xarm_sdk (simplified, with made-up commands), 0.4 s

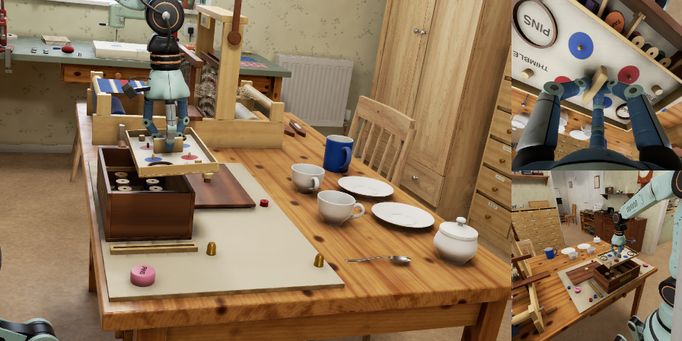R 355 -103 179, 8 -7 -99, 17 98 -6, 6, tips 0 -16 146, 5 6 142, -6 6 143. Base. Camera -51 -1200 524, 47 83 -31, 88 -45 12
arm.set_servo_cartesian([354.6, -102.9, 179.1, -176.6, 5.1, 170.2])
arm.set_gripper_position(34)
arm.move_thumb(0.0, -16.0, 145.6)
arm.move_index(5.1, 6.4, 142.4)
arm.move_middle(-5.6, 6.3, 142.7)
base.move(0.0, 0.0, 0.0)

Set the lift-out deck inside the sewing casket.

arm.set_servo_cartesian([321.9, -60.3, 160.6, -176.5, 5.4, 170.4])
arm.set_gripper_position(0)
arm.move_thumb(0.0, 2.0, 135.6)
arm.move_index(-8.9, -5.6, 131.4)
arm.move_middle(9.4, -5.7, 130.6)
base.move(-0.1, 0.0, 0.0)
